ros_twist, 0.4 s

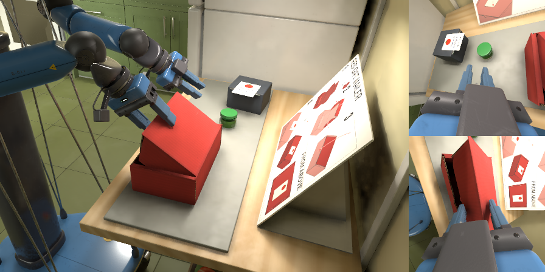R 397 12 141, 50 34 -79, 83 5 55, 55. L 397 258 117, 67 39 -63, 2 -86 -51, 23. Base. Camera 703 -573 547, -26 79 -56, 94 35 4

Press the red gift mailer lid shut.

right_twist: {linear: {x: -0.034, y: -0.002, z: -0.046}, angular: {x: 0.00, y: 0.02, z: 0.00}}
right_gripper: {position: 0.064}
left_twist: {linear: {x: 0.179, y: 0.130, z: -0.014}, angular: {x: 1.06, y: 0.50, z: 0.33}}
left_gripper: {position: 0.020}
cmd_vel: {linear: {x: 0.000, y: 0.000}, angular: {z: 0.000}}
